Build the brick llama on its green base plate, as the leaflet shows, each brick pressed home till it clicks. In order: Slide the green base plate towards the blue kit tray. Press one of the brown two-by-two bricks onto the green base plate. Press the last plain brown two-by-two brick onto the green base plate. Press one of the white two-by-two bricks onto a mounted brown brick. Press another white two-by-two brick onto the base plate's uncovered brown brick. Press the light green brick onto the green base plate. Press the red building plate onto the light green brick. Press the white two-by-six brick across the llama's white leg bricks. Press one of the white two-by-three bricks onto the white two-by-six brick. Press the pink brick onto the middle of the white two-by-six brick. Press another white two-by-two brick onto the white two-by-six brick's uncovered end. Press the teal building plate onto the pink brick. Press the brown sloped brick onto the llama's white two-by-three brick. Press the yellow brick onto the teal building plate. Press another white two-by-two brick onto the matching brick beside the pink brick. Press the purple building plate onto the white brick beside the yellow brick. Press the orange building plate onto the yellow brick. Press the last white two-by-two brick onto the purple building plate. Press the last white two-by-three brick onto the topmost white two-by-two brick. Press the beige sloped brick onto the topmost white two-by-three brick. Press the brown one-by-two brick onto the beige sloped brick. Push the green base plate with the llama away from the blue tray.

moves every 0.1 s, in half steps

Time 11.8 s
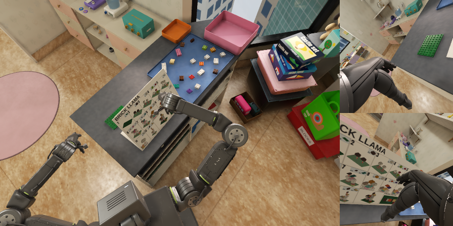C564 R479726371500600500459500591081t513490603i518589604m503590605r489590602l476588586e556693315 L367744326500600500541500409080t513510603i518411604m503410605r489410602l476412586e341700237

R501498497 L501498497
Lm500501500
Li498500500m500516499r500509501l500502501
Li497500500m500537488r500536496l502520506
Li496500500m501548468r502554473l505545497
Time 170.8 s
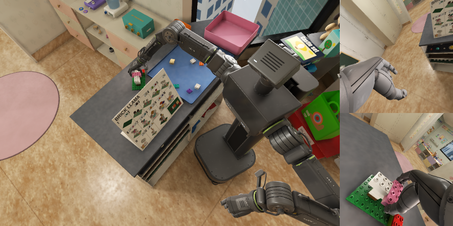C564 R426771460500600500400500495058t513504605i520575605m505575605r492536547l481535543e496673445 L545700253500600500598500521030t513490604i512431605m505463563r492466555l483468550e633687237

R503500501
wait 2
R503498501t502518499i500491500m500491499
R503496501t500506500i500497500m500497500
Rt500499500i500501500m500501500
R502494499t500499500i500501500
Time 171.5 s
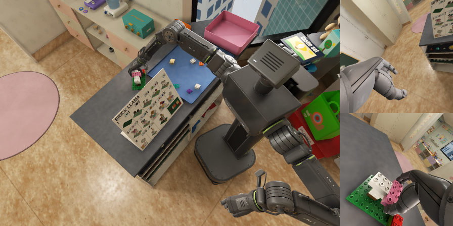C564 R427771460500600500400500495060t513502604i520575605m505575605r492536547l481535543e496672445 L545700253500600500598500521030t513490604i512431605m505463563r492466555l483468550e633687237

R502478499t500499500i500502500m500502500
R510462504t500498500i500503500m500503500
R545450518t500495500i500506500m500506500r500499501l500500501
R586450533t500493500i500507500m500506500r500498503l500500502
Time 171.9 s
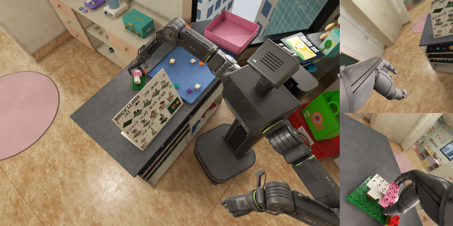C564 R428766461500600500400500495067t513500604i520579605m505579605r492536547l481535543e498668446 L545700253500600500598500521030t513490604i512431605m505463563r492466555l483468550e633687237

R624468547t500495500i500504500r500499505l500499503
R647488555r500499504l501498505
R656508555e629486589
R657518553499502498500r500501503l500500502e627494574
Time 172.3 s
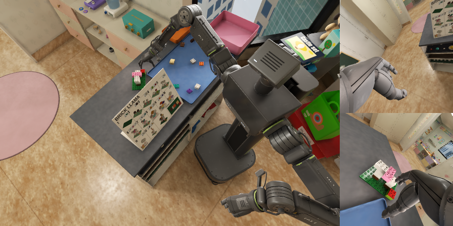C564 R450762470499600500400499496076t513495604i520583605m505583605r492534552l482533548e519661461 L545700253500600500598500520030t513490604i512431605m505463563r492466555l483468550e633687237

R658522550499510498500r500501503l500500501e617494555
R658522550499522498500l500500501e582476524
R656522551499540498500e534462494
R653520554501556497500r500499501
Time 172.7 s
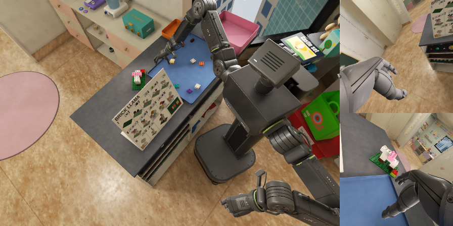C564 R476765478499600498400499506076t513495604i520583605m505583605r492535554l482533549e534657467 L545700253500600500598500521030t513490604i512431605m505463563r492466555l483468550e633687237

R646516557503570497500l501500501
R642514559503576497500
R642514559503578497500
R642514557502576499500
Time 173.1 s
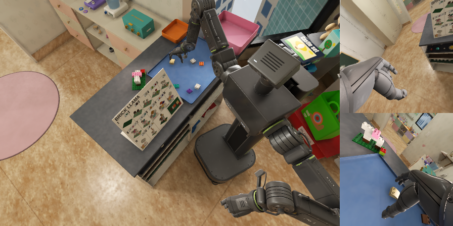C564 R500768487499600499411500546076t513495604i520583605m505583605r492534555l482533550e531653464 L545700253500600500598500521030t513490604i512431605m505463563r492466555l483468550e633687237

R642514557502572499500
R637514552502564499500
R613512541501548497500
R582508530501530497500e509512511
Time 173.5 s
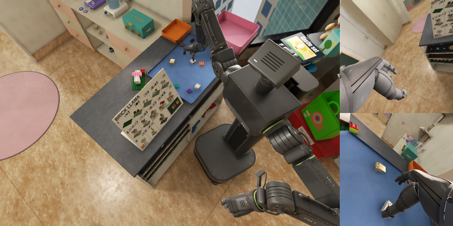C564 R522770495499600499434500575076t513495604i520583605m505583605r492534555l482533550e532655466 L545700253500600500598500521030t513490604i512431605m505463563r492466555l483468550e633687237

R547504519501516497500e508508508
hold
hold
hold
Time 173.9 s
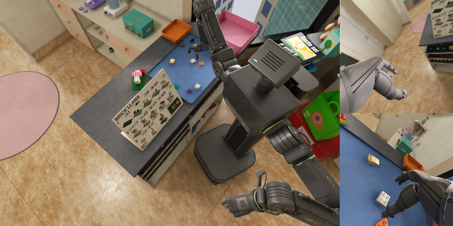C564 R528771498500600500439500580076t513495604i520583605m505583605r492534555l482533550e533656467 L545700253500600500598500521030t513490604i512431605m505463563r492466555l483468550e633687237

hold
hold
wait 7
R500528500t500505500i500495500m500495500
R500554500
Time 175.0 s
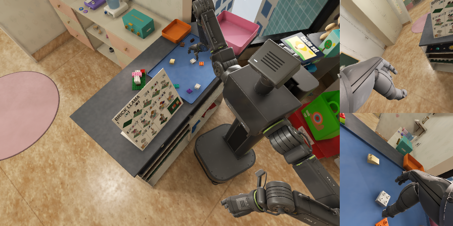C564 R528773498500600500439500580071t513497605i520580606m505581605r492534555l482533550e533657467 L545700253500600500598500521030t513490604i512431605m505463563r492466555l483468550e633686237

R500572500500498500500t500505500
R500572500t500505500i500496500m500495500
R500556500t499505500i500495500m500495500
R502536499t499505500m500495500
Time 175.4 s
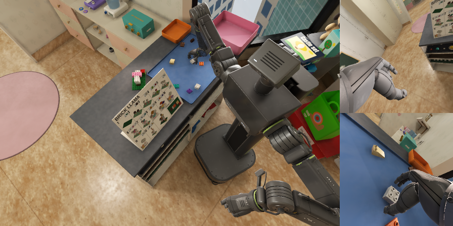C564 R527784498500600500439500579059t513503605i520575605m505575605r492534555l482533550e529669470 L545700253500600500598500521030t513490604i512431605m505463563r492466555l483468550e633687237

Rt500505500i500496500m500495500
Rt500505500i500495500m500495500
Rt500504500m500495500
R500500500t500504500i500495500m500495500
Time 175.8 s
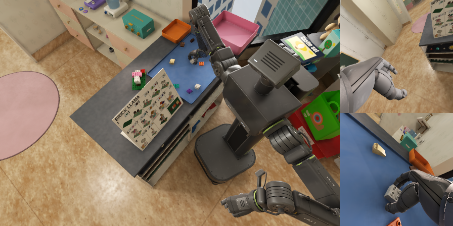C564 R528786498500600500439500579049t513508605i520570605m505569605r492534555l482533550e529671471 L545700253500600500598500521030t513490604i512431605m505463563r492466555l483468550e633687237

Rt500504500i500495500m500495500
Rt500504500i500495500m500495500
Rt500504500i500495500m500495500
Rt500504500i500495500m500495500
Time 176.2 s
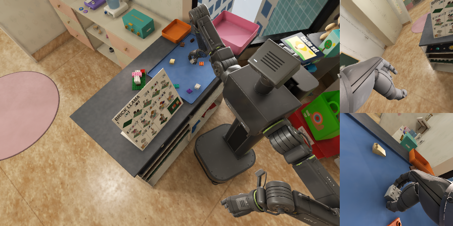C564 R527786498500600500439500579038t513513605i520564605m505563605r492534555l482533550e529671471 L545700253500600500598500521030t513490604i512431605m505463563r492466555l483468550e633687237

Rt500504500i500495500m500495500
Rt500504500i500495500m500495500
Rt500504500i500495500m500495500
Rt500504500i500494500m500495500
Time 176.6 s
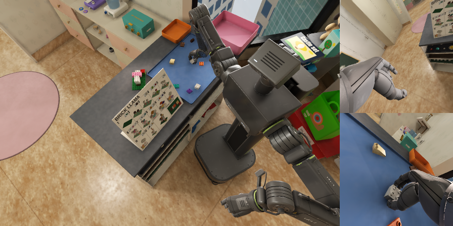C564 R527786498500600500439500579030t513516605i520558606m505558606r492534555l482533550e529671471 L545700253500600500598500521030t513490604i512431605m505463563r492466555l483468550e633686237

Rt500500499i500494500m500499500
Rt500506499i500498499m500497499
Rt501515497i499495498m500494497r500500498l500500498
Rt502523494i499493497m500491496
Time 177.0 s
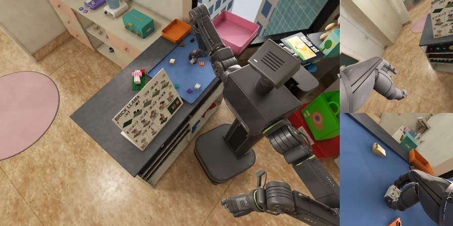C564 R527786498500600500439500579027t512517604i520557605m505557605r492534554l482533549e529671471 L545700253500600500598500521030t513490604i512431605m505463563r492466555l483468550e633687237

Rt502522494i498491497m499490496r500500497
Rt502522494i498490497l500500498
Rm499489496r500500498
Ri499489497r500500498l501500498
R502496499r500500498l501501498
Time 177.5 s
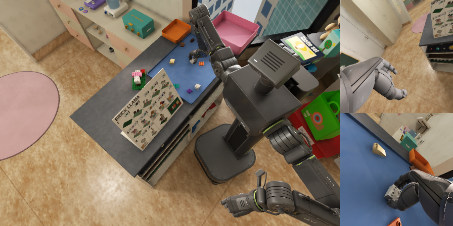C564 R527786498500600500439500579026t513518604i519557605m505557605r492534552l482533547e529671471 L545700253500600500598500521030t513490604i512431605m505463563r492466555l483468550e633687237

R502482499
R497462499r500500498l500500498
R478432494500494500500
R455412486500484500500
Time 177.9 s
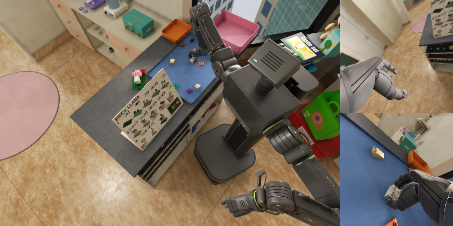C564 R526781498500600500438500579026t513518604i520557605m505557605r492534549l482534544e530666470 L545700253500600500598500521030t513490604i512431605m505463563r492466555l483468550e633686237

R418416476500470500500r500501498l500501499
R388436467500458500500
R368458460500450500500e504460479
R361472459498444501500e504480490
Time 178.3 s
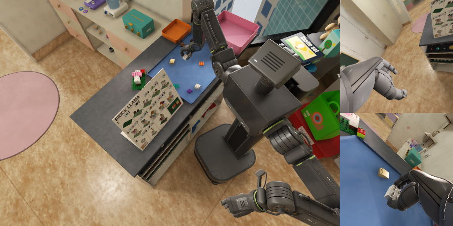C564 R510769493500600501423500564026t513518604i520557605m505557605r492535548l482535543e531653464 L545700253500600500598500521030t513490604i512431605m505463563r492466555l483468550e633687237

R358478458499440503500r499501499l500500499
R359478460499436503500
R359478460499436503500
R363480458499438503500
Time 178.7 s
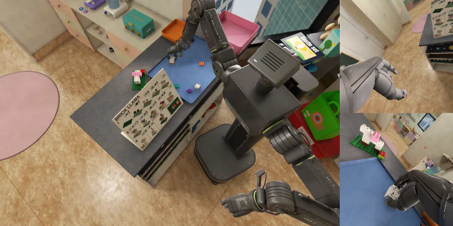C564 R486765486500600500406500533026t513518604i520557605m505557605r491535547l482535543e532653464 L545700253500600500598500521030t513490604i512431605m505463563r492466555l483468550e633687237

R380482464499450503500
R401484472501462502500
R415486480501470502500
R415486480501474502500
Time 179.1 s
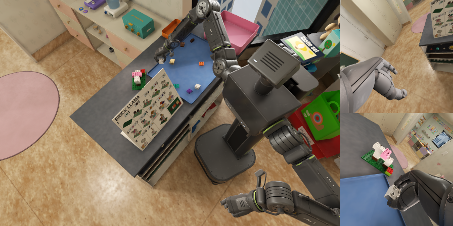C564 R468763481500600500400500508026t513518604i520557605m505557605r491535547l482535543e540664472 L545700253500600500598500520030t513490604i512431605m505463563r492466555l483468550e633687237

R396484470501474502500e485586521
R373484463501478502500e437570501
R358488456501486502500
R353496456
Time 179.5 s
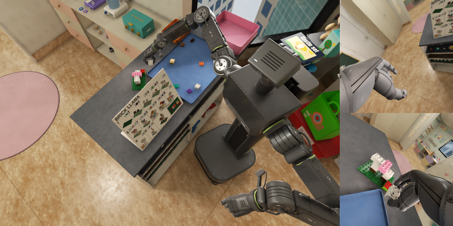C564 R448761475500600500400500495026t513518604i520557605m505557605r491535547l482535543e534678475 L545700253500600500598500521030t513490604i512431605m505463563r492466555l483468550e633686237

R360510457
R380524464
R423538476
R463542490t501521494r500501500
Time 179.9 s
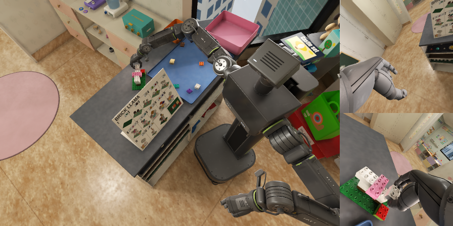C564 R427764469501600500400501494026t513518604i520557605m505557605r491535547l482535543e519692469 L545700253500600500598500521030t513490604i512431605m505463563r492466555l483468550e633686237

R490536498
R500526500
R502518499
R502512499
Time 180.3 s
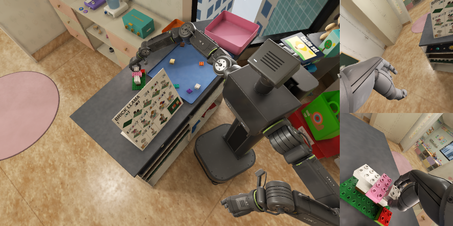C564 R426769469500600500400500494026t512518604i520557605m505557605r491536547l482535543e516695467 L545700253500600500598500521030t513490604i512431605m505463563r492466555l483468550e633686237

R503508501
R503504501
R503504501
hold
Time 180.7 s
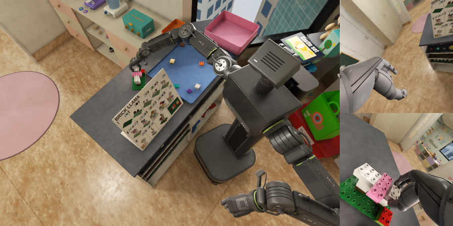C564 R425770469499600500400499494026t512518604i520557605m505557605r491536547l482535543e516695467 L545700253500600500598500521030t513490604i512431605m505463563r492466555l483468550e633686237

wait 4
R502500499
R502498499
R503496497
hold
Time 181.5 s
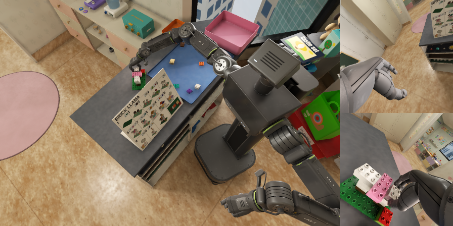C564 R426770468500600500400500494026t512518604i520557605m505557605r491536547l482535543e516695467 L545700253500600500598500521030t513490604i512431605m505463563r492466555l483468550e633686237

R504496494
R504498494
R504500494
R503502497
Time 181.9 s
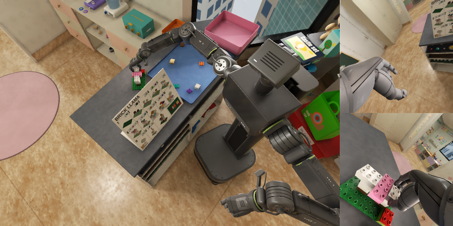C564 R426770468499600500400500494026t512518604i520557605m505557605r491536547l482535543e516695467 L545700253500600500598500521030t513490604i512431605m505463563r492466555l483468550e633686237

R504504498
R502508499
R502512499
R502516499
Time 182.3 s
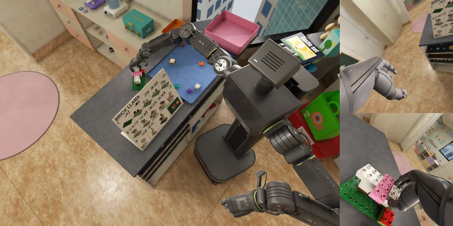C564 R426771467499600500400499494026t512518604i520557605m505557605r491536547l482535543e516695467 L545700253500600500598500521030t513490604i512431605m505463563r492466555l483468550e633686237

R502518499
R502520499
hold
Rm500491497
hold
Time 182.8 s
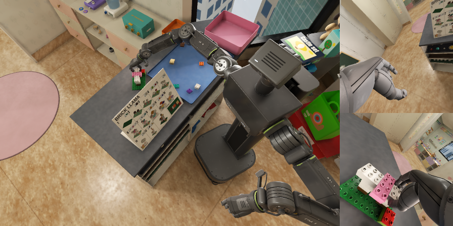C564 R426772467499600500400499495026t512518604i520556605m505557605r491536547l482535543e516696466 L545700253500600500598500521030t513490604i512431605m505463563r492466555l483468550e633686237

hold
R502506499t501511498i500495499m500495499
R502500499t500499500i500499500m500499500
R502498499i500501500m500501500
R502496499t500498500i500502500m500501500
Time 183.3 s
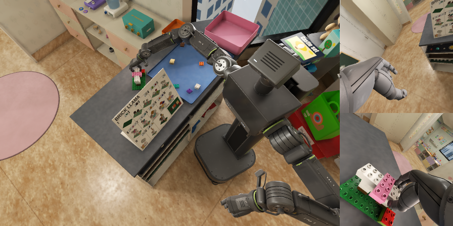C564 R426771467500600500400500494030t512516604i520558605m505558605r491536547l482535543e516695467 L545700253500600500598500521030t513490604i512431605m505463563r492466555l483468550e633686237

R502478499t500499500i500502500m500502500
R504454500t500498500i500503500m500503500
R503438501t500493500i500508500m500509500r500499503l500500502
R503436501t501495500l500499503
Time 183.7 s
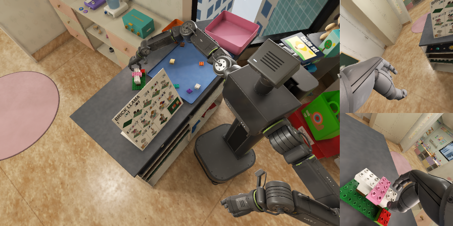C564 R426765468499600500400499494039t512512604i520563605m505564605r491535548l482535543e518693468 L545700253500600500598500521030t513490604i512431605m505463563r492466555l483468550e633686237

R502454499t501497500i500506500r500498506l501498505
Rt501500500l500499503
Rr500500503l500500503
Rr500500502l500500502
Rr500500502
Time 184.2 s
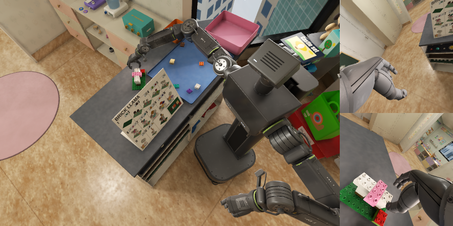C564 R426760467500600500400500494044t513510604i520567605m505567605r492534554l482533548e519691469 L545700253500600500598500521030t513490604i512431605m505463563r492466555l483468550e633686237

Rt500501500
Rl500500501
Rr500500501
Rt500498501i499504501m500496499
Rt500491501i497511501m499482490
Rt500484500i495517500m499472474
Rt500482499i495517498m500474466
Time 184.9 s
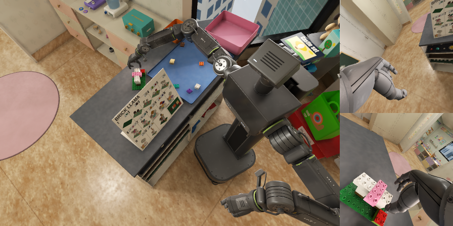C564 R426760467500600500400500494048t513503605i517578606m504550595r492534555l482533550e519691469 L545700253500600500598500521030t513490604i512431605m505463563r492466555l483468550e633686237

Rt500486498i495511497m501486471
Ri497505498
Rm501498493
Rm500500496
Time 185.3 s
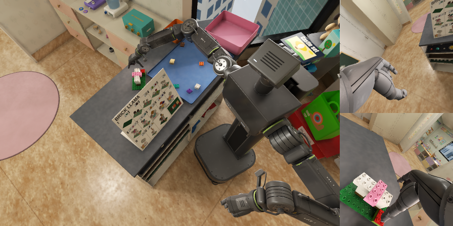C564 R426760467500600500400500494059t513490603i513587604m505536566r492534555l482533550e519691469 L545700253500600500598500521030t513490604i512431605m505463563r492466555l483468550e633686237

R506496499500498500500t500502501i500497501m500501496
R521498498500494500500t500508501i500491498
R542498495499486498500t500511498i500488493
R575500492498468496500t500512494i500489489
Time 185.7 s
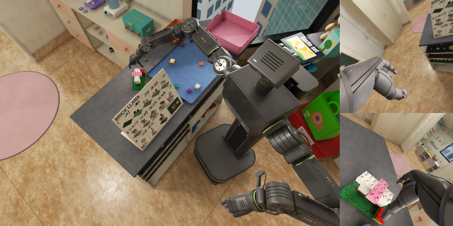C564 R428760467500600500400500491050t512495604i513577604m505537562r492534555l482533550e521689470 L545700253500600500598500521030t513490604i512431605m505463563r492466555l483468550e633686237

R604502489499450494500i500490488
R625506486499434492500i500497494e568468528
R631512486496422491500i500497496
R628520485493416490500t499495491i500499499
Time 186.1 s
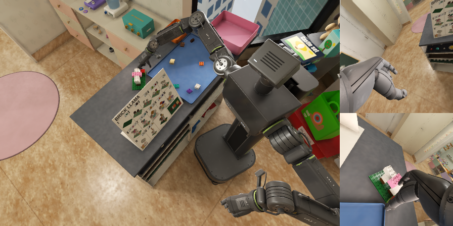C564 R447761465504600501409504459033t514508605i513570592m505537562r492534555l482533550e531683474 L545700253500600500598500521030t513490604i512431605m505463563r492466555l483468550e633687237

R624524484492412491500t499500488
R620526481491410489500
R618526476491410489500t500504494
R615524460488410488500t500503497
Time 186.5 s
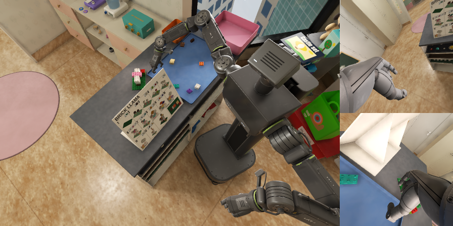C564 R468766462509600501441506419032t513508593i513568592m505537562r492534555l482533550e538684476 L545700253500600500598500521030t513490604i512431605m505463563r492466555l483468550e633686237

R611522444488414488500t500501500i500498499l501500500
R605518425488420488500t500504501i501494499m500500498r500500498l501500499
R597516415489428489500t500499500i500499500m500499500r500499500l501500500
R578512423490446491500t500501498i500502500m500500501r500500501
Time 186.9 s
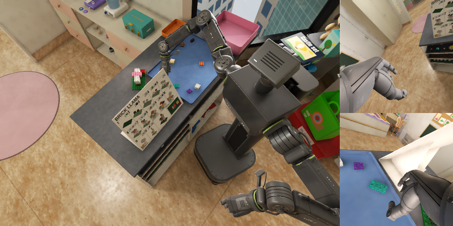C564 R485770451515599500485503401027t513511592i513564591m505537561r492534555l482533549e540684477 L545700253500600500598500521030t513490604i512431605m505463563r492466555l483468550e633686237

R556508442493464494500m500500501r500500501l500500501
R533504464496480495500
hold
hold
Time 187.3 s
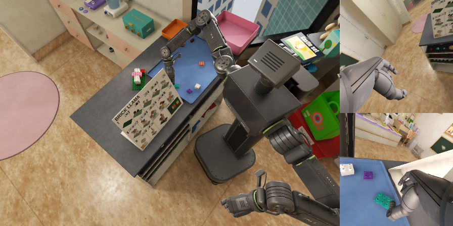C564 R492771444517598500501500400029t513511590i513568591m505537562r492534556l482533550e540684477 L545700253500600500598500521030t513490604i512431605m505463563r492466555l483468550e633686237

hold
hold
hold
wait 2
R503534501501500502500
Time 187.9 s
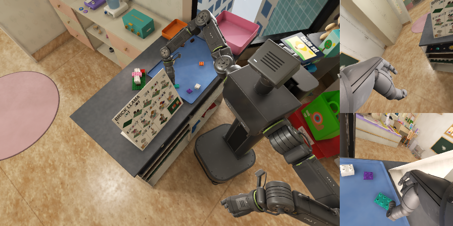C564 R493771443518598500501500400029t513511590i513568591m505537562r492534556l482533550e539684477 L545700253500600500598500521030t513490604i512431605m505463563r492466555l483468550e633687237

R503570501
R503588501
R502584499
R502564499
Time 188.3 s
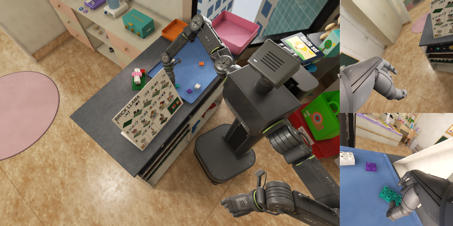C564 R493785443518598500501500400029t513511590i513568591m505537562r492534556l482533550e533688475 L545700253500600500598500521030t513490604i512431605m505463563r492466555l483468550e633687237

R502546499
R503528501
R503516501
hold
